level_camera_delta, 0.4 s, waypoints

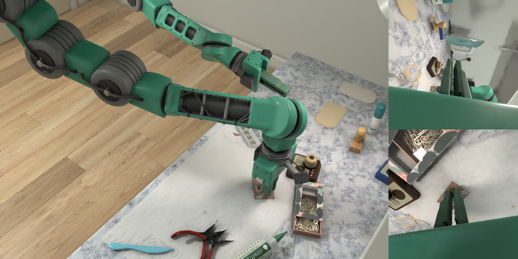R 186 866 680, 0 100 0, -62 0 -78, 7. L 255 749 907, 78 17 -61, -5 -94 -33, 5. Base. Camera 876, 1 70 72, 100 -1 0

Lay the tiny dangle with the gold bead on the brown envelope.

R500509500500500500493 L500500500500500500502 B500500500
